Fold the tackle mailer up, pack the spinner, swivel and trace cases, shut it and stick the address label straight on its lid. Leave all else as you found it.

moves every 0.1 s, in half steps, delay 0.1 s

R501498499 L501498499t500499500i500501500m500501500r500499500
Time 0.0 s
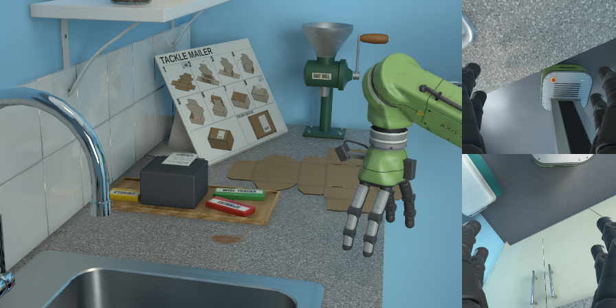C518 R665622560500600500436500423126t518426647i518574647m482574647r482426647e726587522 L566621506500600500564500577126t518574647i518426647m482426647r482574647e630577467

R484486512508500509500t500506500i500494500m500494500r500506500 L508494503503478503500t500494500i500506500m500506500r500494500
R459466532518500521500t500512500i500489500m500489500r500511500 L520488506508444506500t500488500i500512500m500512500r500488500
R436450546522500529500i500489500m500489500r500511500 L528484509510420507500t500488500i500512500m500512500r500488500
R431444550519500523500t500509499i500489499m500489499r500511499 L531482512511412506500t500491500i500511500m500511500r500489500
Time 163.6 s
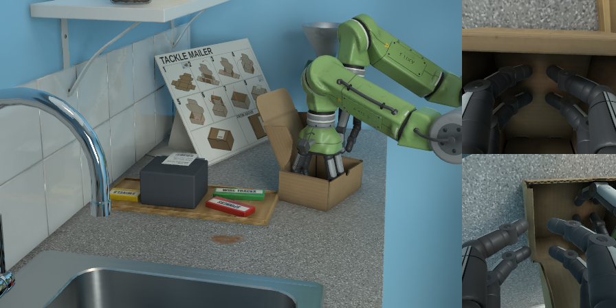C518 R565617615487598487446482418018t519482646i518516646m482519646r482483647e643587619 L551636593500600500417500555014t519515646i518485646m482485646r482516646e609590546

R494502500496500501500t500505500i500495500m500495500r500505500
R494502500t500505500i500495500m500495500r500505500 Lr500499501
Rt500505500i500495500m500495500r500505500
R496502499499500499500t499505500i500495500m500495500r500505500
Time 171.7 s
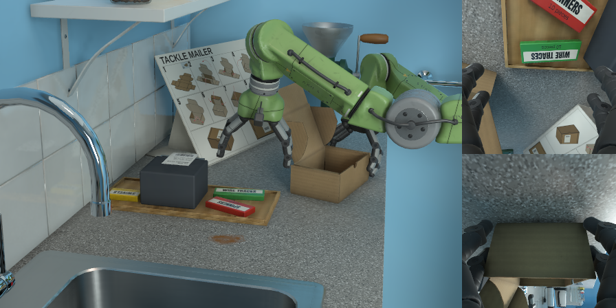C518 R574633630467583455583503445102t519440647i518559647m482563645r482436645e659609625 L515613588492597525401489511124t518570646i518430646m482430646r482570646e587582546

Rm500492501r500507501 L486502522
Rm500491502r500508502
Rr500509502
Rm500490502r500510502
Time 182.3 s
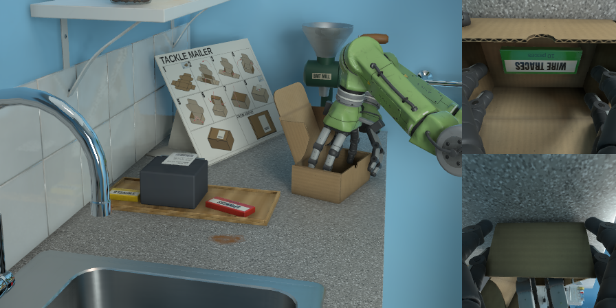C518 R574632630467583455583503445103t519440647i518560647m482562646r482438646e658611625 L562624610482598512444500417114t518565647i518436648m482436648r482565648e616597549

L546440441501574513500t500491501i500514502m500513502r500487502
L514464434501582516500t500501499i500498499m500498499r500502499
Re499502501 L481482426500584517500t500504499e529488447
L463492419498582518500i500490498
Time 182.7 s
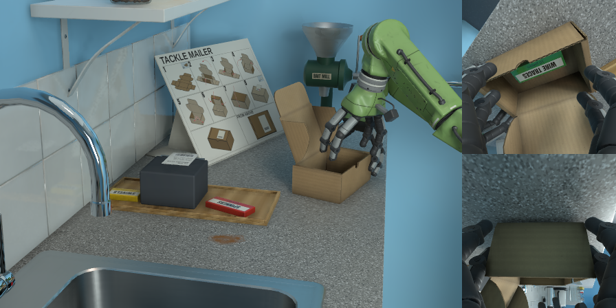C518 R575632630467583455583503445103t519440647i518560647m482562646r482438646e658611625 L568613598482596523411494455103t518561648i518442648m482441648r482559648e624594538

L452494413500576520500i500495499
L445496406501570518500e506498480
L436498400500562517500e487500493
L431500400498556516500e467500498
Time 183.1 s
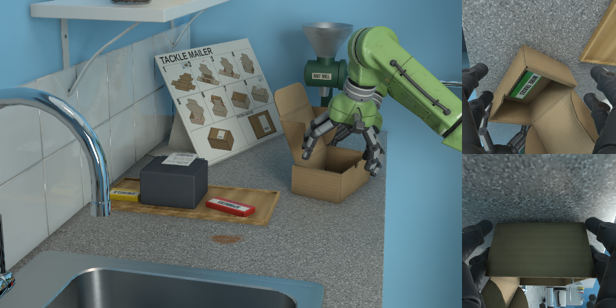C518 R575632630467583455583503445103t519440647i518560647m482562646r482438646e658611625 L558612580484593533402481506116t518566647i518434647m482435646r482566647e628592530

L418500424497546514500e441494505
L400498463497538508500e412482513
L381496498496530507500e388472520
L368496519497526506500e374464525
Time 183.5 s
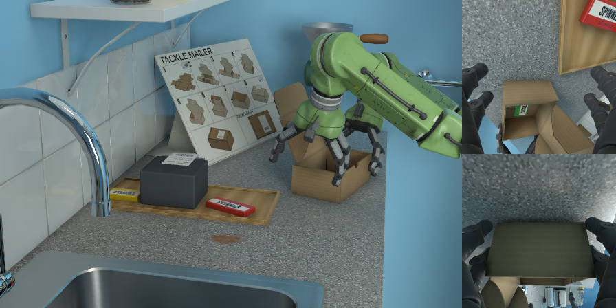C518 R575632630467583455583503445103t519440647i518560647m482562646r482438646e658611625 L539612568489592536410475536116t518566647i518434647m482435646r482566647e616590531

L372498526496524504500e377466525
L389500524497522503500
L412508518497518500500
L433520515494516497500
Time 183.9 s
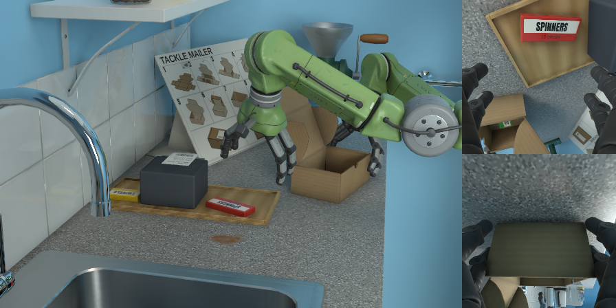C518 R574632630467583455583503445103t519440647i518560647m482562646r482438646e658611625 L514613572495593536418475551116t518566647i518434647m482435646r482566647e591583535

L460522511494512497500
L483512508
hold
hold
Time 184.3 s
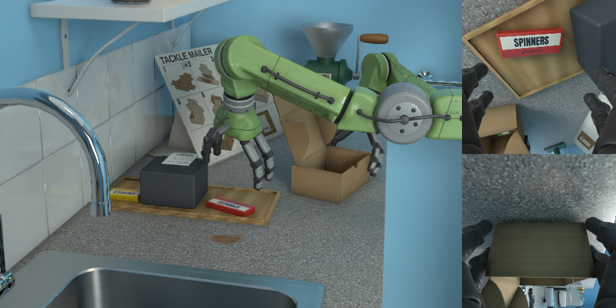C518 R574632629467583455583503445103t519440647i518560647m482562646r482438646e658611625 L506616573499594534421479557116t518566647i518434647m482435646r482566647e580578538

L504498501500500500500
hold
hold
L500540500492500480500
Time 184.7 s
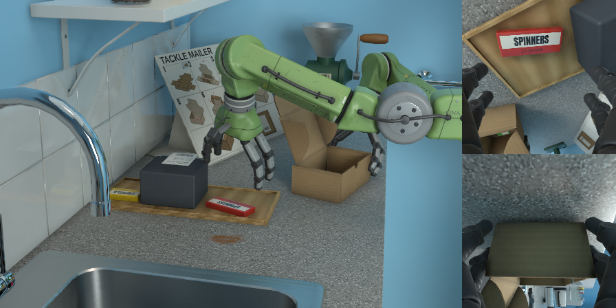C518 R575632630467583455583503445103t519440647i518560647m482562646r482438646e658611625 L507616573499594534421479557116t518566647i518434647m482435646r482566647e580578538

L500576500484500463500
L501578501486500469500
L503556500492500486500
L504538499
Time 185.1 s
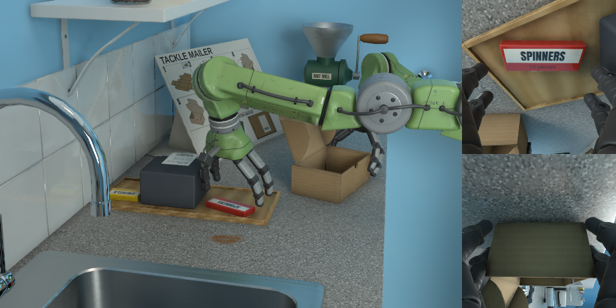C518 R574632630467583455583503445103t519440647i518560647m482562646r482438646e658611625 L507629573518595526419499558116t518566647i518434647m482435646r482566647e572574540

L506524497
L504512499
L503504500500498500500t500496500i500502500m500503500r500497500
L501500501t500490500i500508500m500509500r500491500
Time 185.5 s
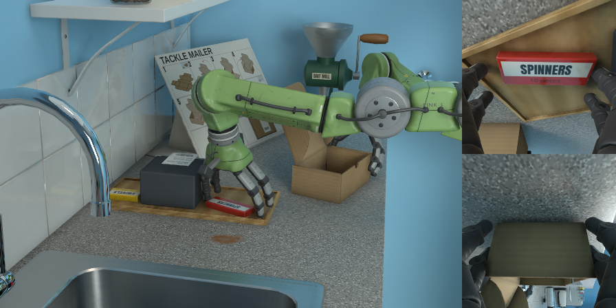C518 R575632629467583455583503445103t519440647i518560647m482562646r482438646e658611625 L507634573518595525419500558116t518566647i518434647m482435646r482566647e571576541

Lt500488500i500512500m500512500r500488500
Lt500495501i500504501m500505501r500496501
Lt500491502i500514502m500513502r500487502
Lt500484501i500524501m500522501r500478501
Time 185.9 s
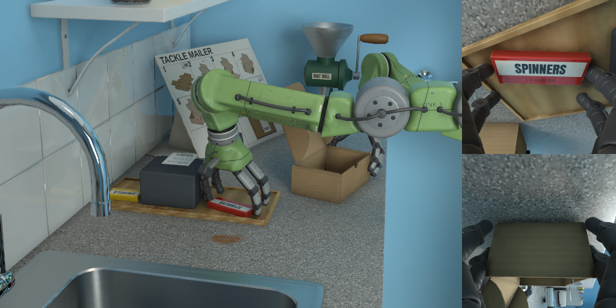C518 R574632630467583455583503445103t519440647i518560647m482562646r482438646e658611625 L507634573518595525418500558102t518559647i518441647m482444647r482557647e571576541

Lt500482500i500527500m500525499r500475499
Lt500482499i500527499m500520498r500480498
Lt500480498i500528498m500512497r500488497
Lt500485499i500521499m500500499r500500499
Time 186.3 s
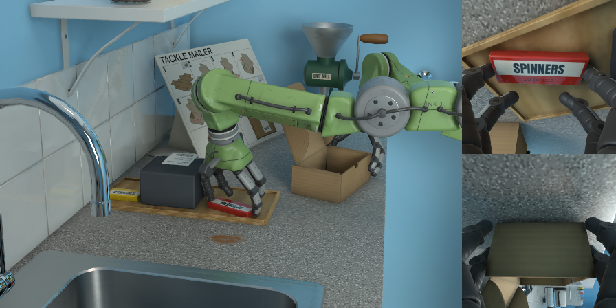C518 R575632630467583455583503445103t519440647i518560647m482562646r482438646e658611625 L507634573518595525418501558094t518554647i518444647m482470646r482530646e571576541

L503500500t500489500i500517500m500492501r500508501
L503488500t500492500i500514500m500487501r500513501
L504474499503500503500t500494501i500512501m500488501r500512501
L504450499508500517500i500510500m500491500r500509500
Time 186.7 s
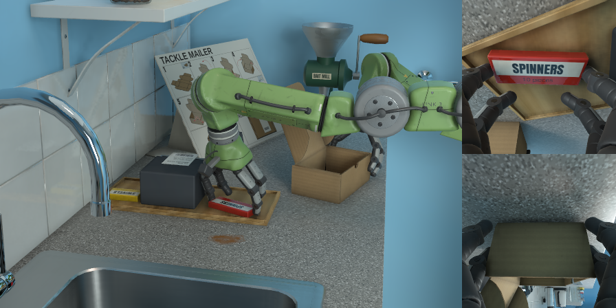C518 R574632630467583455583503445103t519440647i518560647m482562646r482438646e658611625 L507632573518595525418500558095t518554646i518443646m482461647r482540647e572576541

L506432497512500530500t500495501i500509501m500493500r500507500
L507426499512500530500i500508501m500495500r500505500
L507438499510502521500t500495500i500507501m500496500r500504500
L503464500m500497500r500503500
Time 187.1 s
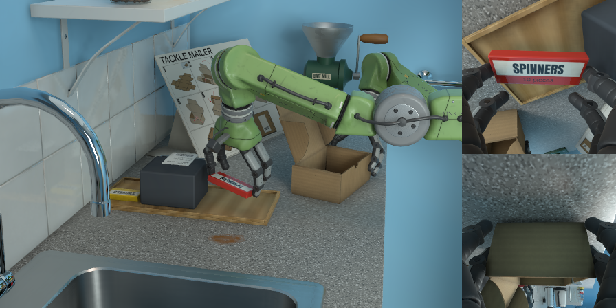C518 R575632629467583455583503445103t519440647i518560647m482562646r482438646e658611625 L508619573500594533420480557096t518555647i518443646m482454647r482547647e581579538

L500488500501500501500t500496500
Li500507501m500498500r500502500
L501500499
hold
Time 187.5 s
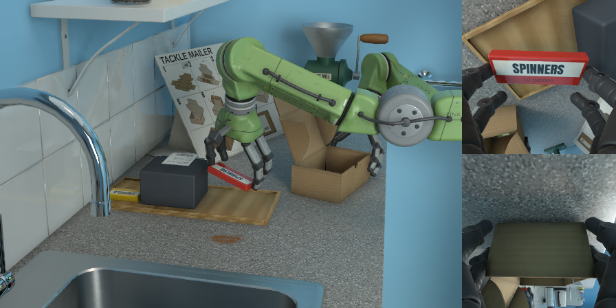C518 R574632630467583455583503445103t519440647i518560647m482562646r482438646e658611625 L507617573499594533421479557096t518555646i518443646m482452647r482549647e581579538

hold
L551476492504488504500i500506501
L599460485508476509500
L636468477508470506500
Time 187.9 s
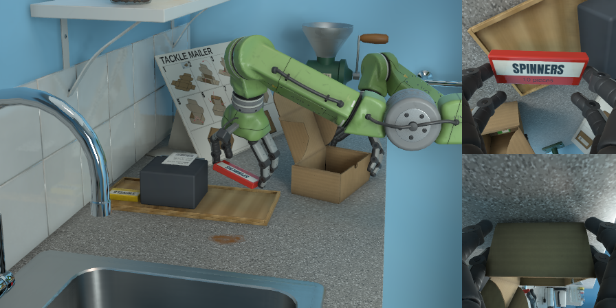C518 R574632630467583455583503445103t519440647i518560647m482562646r482438646e658611625 L516614572493593536417475550096t518555646i518442646m482452647r482549647e591584535

L647486474506472500500i500506500
L643498484503472494500
L627502499503470492500
L601504535502464487500
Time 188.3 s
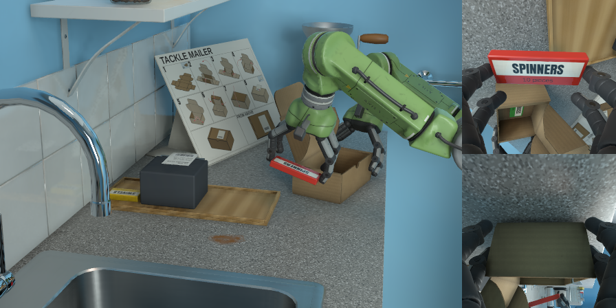C518 R575632629467583455583503445103t519440647i518560647m482562646r482438646e658611625 L544611568485592537408474530096t518555646i518443646m482451647r482549647e618592531

L584504572502458484500
L571502593502452482500
L568502596503446483500
L562502593504434485500
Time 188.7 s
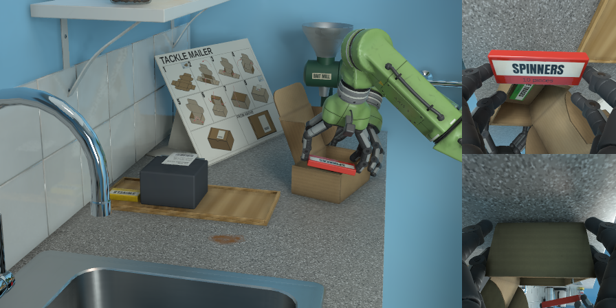C518 R574632630467583455583503445103t519440647i518560647m482562646r482438646e658611625 L557612583484593533402482502096t518555646i518443646m482451647r482549647e624596531

L554504587504424485500
L543506581506420486500
L530512574506418486500
L498528564507414487500
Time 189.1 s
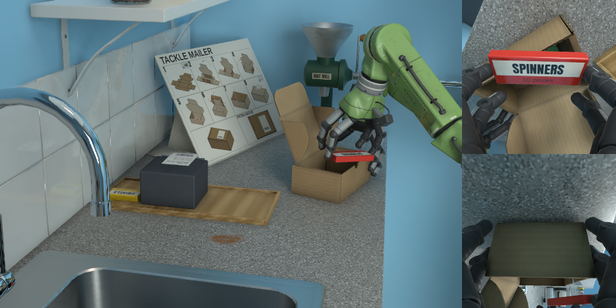C518 R575632630467583455583503445103t519440647i518560647m482562646r482438646e658611625 L567614600477594525413492451096t518555646i518443646m482451647r482549647e624599537

L468546553507418487500
L454562542506446492500e473518538
Re499500501 L459566529504476496500e481520521
L476554512
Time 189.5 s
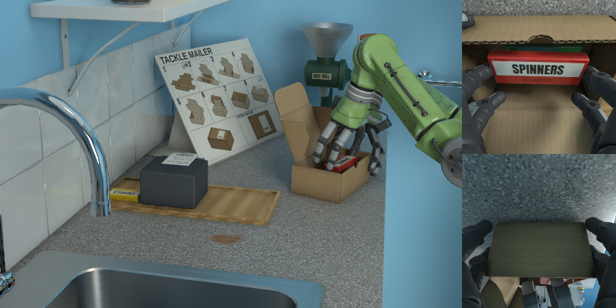C518 R574632630467583455583503445103t519440647i518560647m482562646r482438646e658611625 L560626612474595516446500416096t518555646i518442646m482451647r482549647e617604548

L492532500
L501518496501500501500
L501514496
L501508499
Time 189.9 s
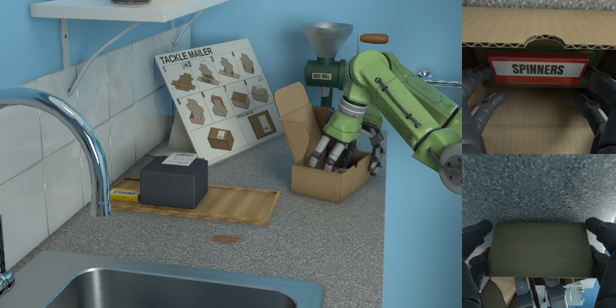C518 R575632630467583455583503445103t519440647i518560647m482562646r482438646e658611625 L559631612474595517447500415096t518555646i518443646m482451647r482549647e618606547

hold
hold
hold
Lt500497500i500505501
Lt500499500i500502500
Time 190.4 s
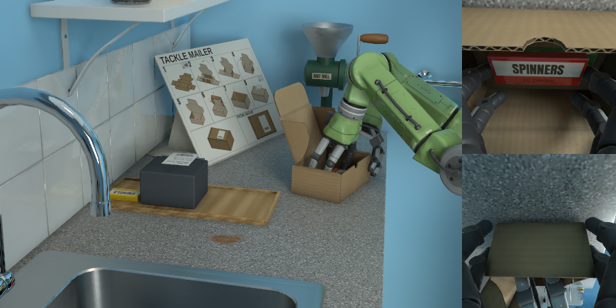C518 R575632630467583455583503445103t519440647i518560647m482562646r482438646e658611625 L559632612474595517446500416096t518555646i518442646m482451647r482549647e618606547

Lt500501500i500499500
Lt500501500m500498500r500502500
Lt500502500i500498500m500497500r500503500
Lt500503500i500497500m500496500r500504500
Lt500505500i500495500m500492500r500508500
Lt500507500i500493500m500488500r500511500
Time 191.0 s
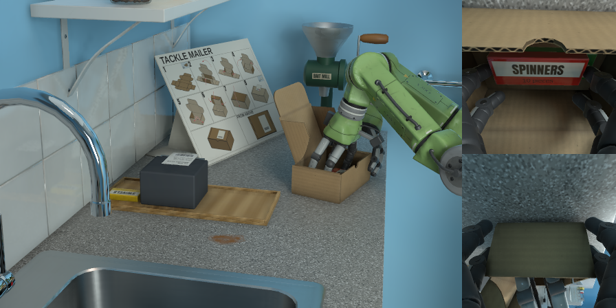C518 R575632630467583455583503445103t519440647i518560647m482562646r482438646e658611625 L559632612474595517446500416101t518557646i518440646m482449647r482552647e618606547

Li500496501
Lt500502501i500500501
hold
Lt500499500
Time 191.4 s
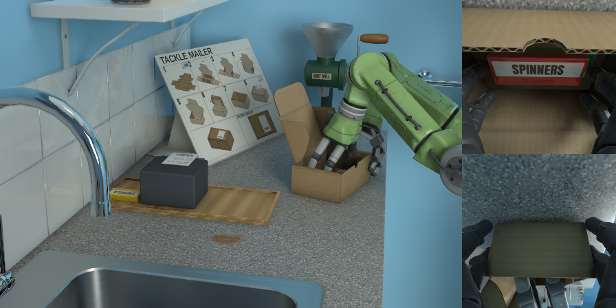C518 R575632630467583455583503445103t519440647i518560647m482562646r482438646e658611625 L559632612474595517446500416113t518564647i518435646m482438647r482562647e618606547

hold
Li500501500
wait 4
L501496499
L503480497
L506460494t500497500i500503500m500502500r500499500
L523440483t500492500i500508500m500508500r500493500
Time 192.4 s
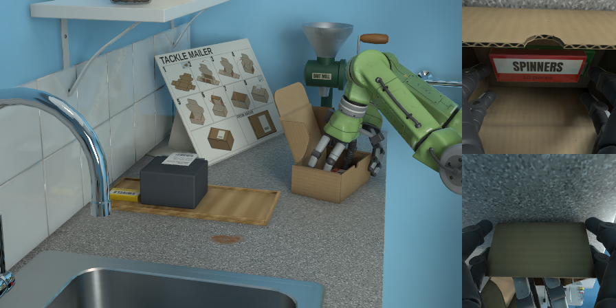C518 R575632630467583455583503445103t519440647i518560647m482562646r482438646e658611625 L559629612474595517446500416110t518563646i518437647m482437647r482562647e618606547

L543430470500496500500t500488500i500512500m500511500r500489500
L552434453500490500500t500490500i500512500m500511500r500489500
Re499502501 L545446437499482499500t500493500i500512500m500511500r500490500e535458455
Re499504501 L508466414499478499500t500496500i500512500m500511500r500489500e532458447
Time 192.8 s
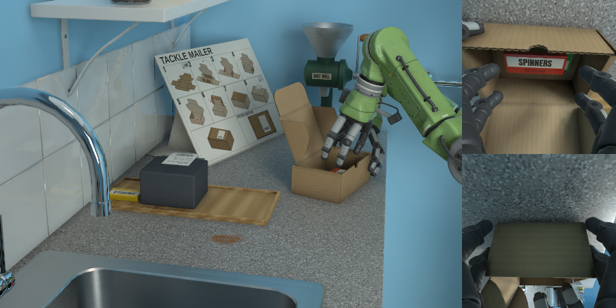C518 R575632630467583455583503445103t519440647i518560647m482562646r482438646e658611625 L567616605473595516450500413086t518551646i518449647m482448647r482552647e621601544

Re499504501 L469480396499476499500t500496500i500512500m500511500r500489500e523468449
Re499506501 L438486396500480500500t500494500i500505500m500510500r500489500e509484466
L421482404500486503500t500492500i500505500m500505500r500496500
L404478418501492507500t500491500m500504500r500496500
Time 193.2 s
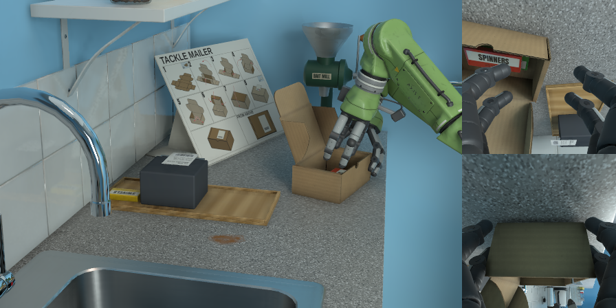C518 R575632630467583455583503445103t519440647i518560647m482562646r482438646e658612625 L560612585471595513464501407069t518545646i518460647m482460647r482540647e626595535

L389474429501496510500t500501500i500505499m500505499r500495499
L384472440501496513500t500496500i500513498m500512498r500487498
L382470453503496514500t500499500i500501500m500501500r500499500
L383464474504494518500t500491499i500508499m500507499r500493499
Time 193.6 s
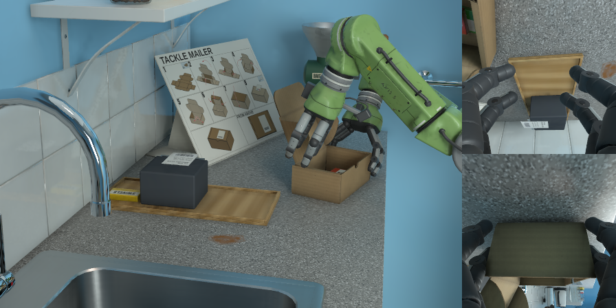C518 R575632630467583455583503445103t519440647i518560647m482562646r482438646e658612625 L537606572465593513467501406056t518540646i518468646m482468646r482532646e617594536

L383458494505492523500t500498500i500494501m500494501r500506501
L381452512508490528500
L379450522508488531500
L382452525508488531500
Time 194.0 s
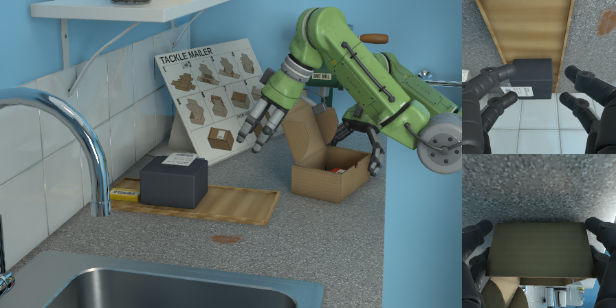C518 R574632630467583455583503445103t519440647i518560647m482562646r482438646e658612625 L512598571450586514472500404056t518537646i518465646m482465647r482535647e601592539

L388454525508492528500
L401460524507496524500
L412466521505498520500
L421472519504498518500
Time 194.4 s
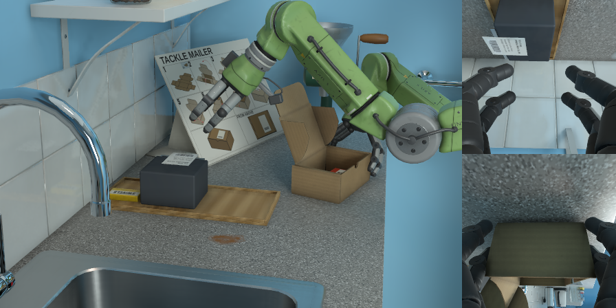C518 R574632630467583455583503445103t519440647i518560647m482562646r482438646e658612625 L489590576436576515477500403058t518537646i518463646m482463647r482537647e588589544

L425474517504500516500
L429476519503500514500
L436478517504500513500
L462486512
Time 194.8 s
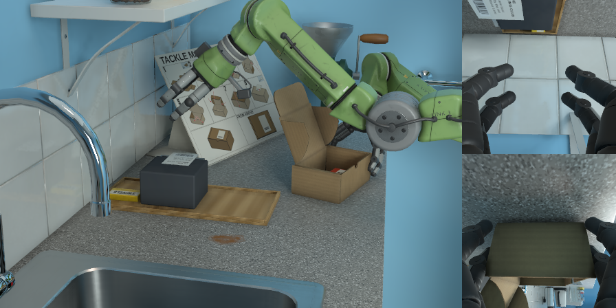C518 R574632630467583455583503445103t519440647i518560647m482562646r482438646e658612625 L473585579429569516478500402058t518537646i518463646m482463647r482537647e579584547

L486494505
hold
L503498500
hold
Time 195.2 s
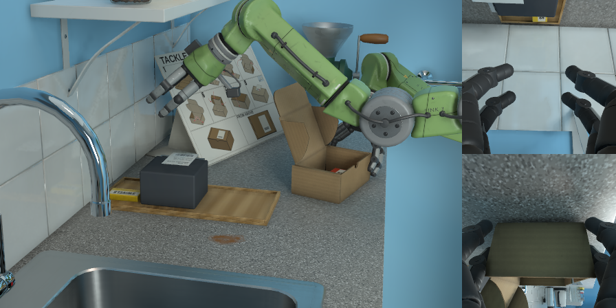C518 R574632630467583455583503445103t519440647i518560647m482562646r482438646e658612625 L470584581428567517478500403058t518537646i518463646m482463647r482537647e577582548

hold
L503498497
R500498497 L503498494 B500500498
R500498494 L503498489 B501501496
R500498492500498500500 L504498485499498501500 B502501494
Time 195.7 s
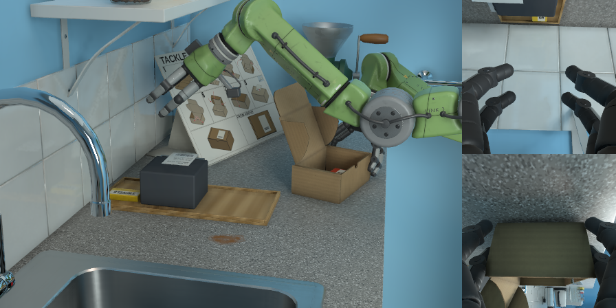C518 R574632630467583455583503445103t519440647i518560647m482562646r482438646e658612625 L470584580428567517478500403058t518537646i518463646m482463647r482537647e577582547

R499500490500496500500 L506498477500496500500 B502501492
R497500489500496500500 L505500473500496500500 B502502490
R499498487500496500500 L506498469500496500500 B502502489
R497498483501496501500 L509498463500494500500 B503502487
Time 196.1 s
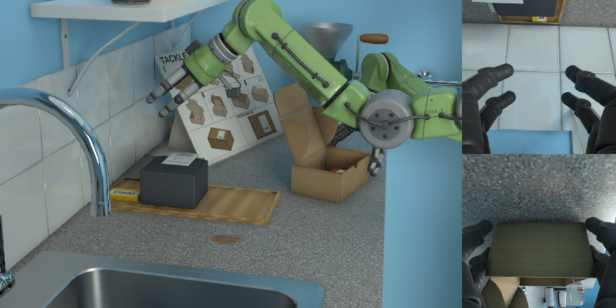C518 R574632630467583455583503444103t519440647i518560647m482562646r482438646e658612625 L470584581428567517477500403058t518537646i518463646m482463647r482537647e576583548

R497498480501494501500 L509498458500494500500 B504502485
R497498480500492500500 L509498458500494500500 B504503483
R495498480500492500500 L508500453500492500500 B504504482
R493498476500492500500 L509500449500492500500 B504504481
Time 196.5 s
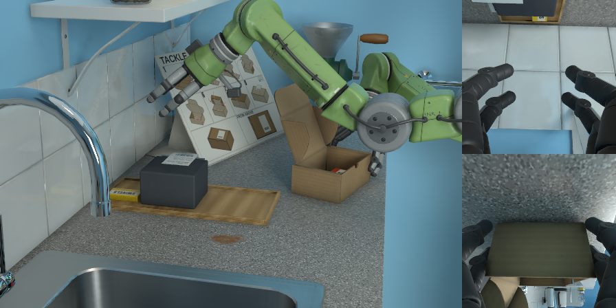C518 R575632630467583456583504444103t519440647i518560647m482562646r482438646e658612625 L470584580428567517477500403058t518537646i518463646m482463647r482537647e575585548

R496498473500492500500 L509498444500492500500 B505504479
R496498473500492500500 L511496439500490500500 B505503478
R496500473500492500500 L512498441500490500500 B506504477
R493500473500490500500 L514500439500490500500 B506504477
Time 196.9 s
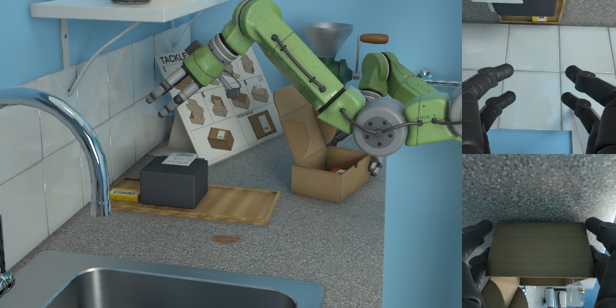C518 R575632629467583456583503444103t519440647i518560647m482562646r482438646e658612625 L470584580428567517477500403058t518537646i518463646m482463647r482537647e574588549

R493498470499490501500 L512498438500490500500 B506504476
R493498470499490501500 L511498434500490500500 B506504475
R495498469500490500500 L512498432500490500500 B506504474
R493498470500490500500 L514496434500488500500 B506505474
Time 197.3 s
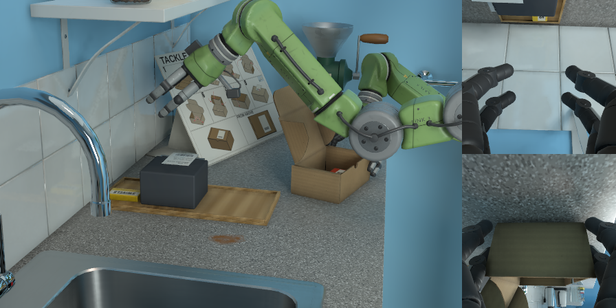C518 R574632630467583455583503444103t519440647i518560647m482562646r482438646e658611624 L470584580427567518477501403058t518537646i518463646m482463647r482537647e572591550

R493498470500490500500 L512500435497488500500 B506505474
R493500470500490500500 L512498435497490500500 B506505475
R493500470500490500500 L511498434500490500500 B506504475
R495498472500490500500 L512498435500490500500 B505504476
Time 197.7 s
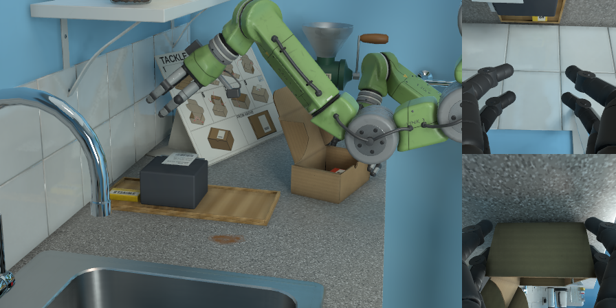C518 R574632630467583456583503444103t519440647i518560647m482562646r482438646e657611624 L469584580427567517477500403058t518537646i518463646m482463647r482537647e570592552

R496498470500490500500 L514498437500490500500 B505504476
R495498472500490500500 L514498439500490500500 B505504477
R496498473499492501500 L512498441500490500500 B506504477
R496498476499492501500 L511498445500492500500 B505503478
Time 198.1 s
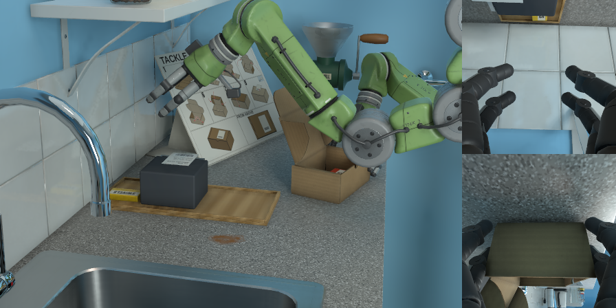C518 R574632629467583456583503444103t519440647i518560647m482562646r482438646e657611623 L470584580427567517477500403058t518537646i518463646m482463647r482537647e569594553

R495500477500492500500 L509500449499492499500 B505503480
R496498479500492500500 L509498452500492500500 B504503481
R497498480500494500500 L512496455500492500500 B504503483
R499498482500494500500 L509498458500494500500 B504503484
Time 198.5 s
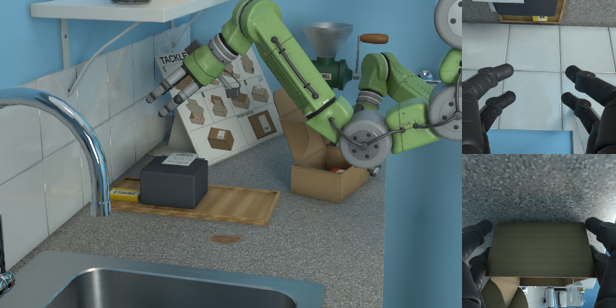C518 R574632630467583455583503444103t519440647i518560647m482562646r482438646e657611623 L469584581428567517477500403058t518537646i518463646m482463647r482537647e568595555

R497498483501494501500 L509498463499494501500 B504503486
R497498486 L506500469500494500500 B503503487
R499498487500496500500 L505498473 B502502489
R500498489500496500500 L506496477500496500500 B502501491
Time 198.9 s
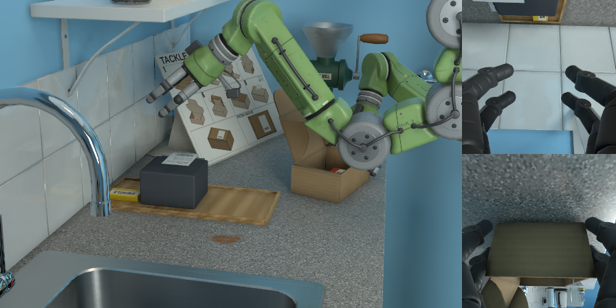C518 R574632630466583456583504444103t519440647i518560647m482563646r482438646e657611623 L469584581427567517477500403058t518537646i518463646m482463647r482537647e568596556

R500498492 L507496482 B502501494
R503500494 L507498487 B501501496
R503500497500498500500 L504498493 B500501497
hold
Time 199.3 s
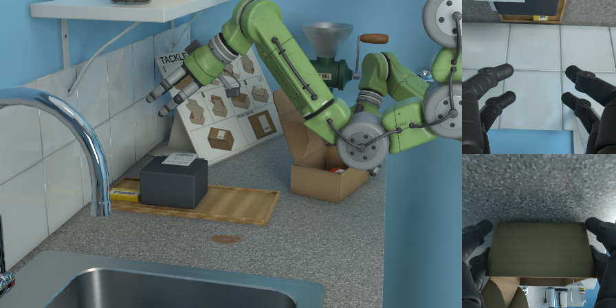C518 R574632630466583456583504444103t519440647i518560647m482563646r482438646e657611623 L469584581428567517477500403058t518537646i518463646m482463647r482537647e567597556

hold
R503498500
hold
hold
L484532504500498500500
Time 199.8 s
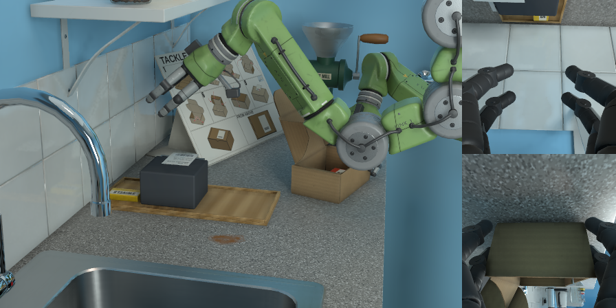C518 R574632630467583456583503444103t519440647i518560647m482563646r482438646e657610622 L469584581428567518477500403058t518537646i518463646m482463647r482537647e567597556

L464566509
L453584512500496500500
L453578512499496499500
L452572513497498489500
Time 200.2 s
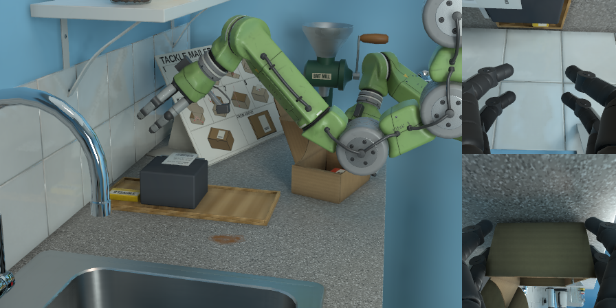C518 R575632630467583456583503444103t519440647i518560647m482563646r482438646e657610623 L463594583428567516478500402058t518537646i518463646m482463647r482537647e567600557

L449566513495498477500
L453560512493498470500
L460556511492500466500
L472548508493500465500
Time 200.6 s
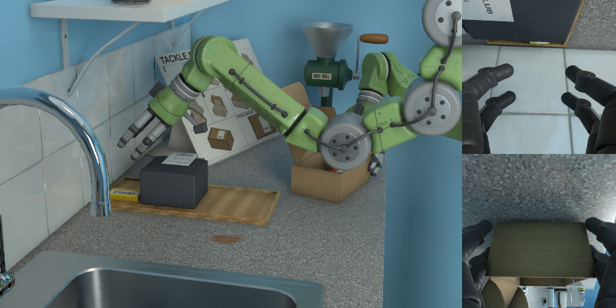C518 R574632630467583456583503444103t519440647i518560647m482563646r482438646e657610622 L452611585440579512480500402058t518537646i518463646m482463647r482537647e554594560

L482540504492500463500
L489534503494500462500
L491528503493500465500
L496516501495500477500
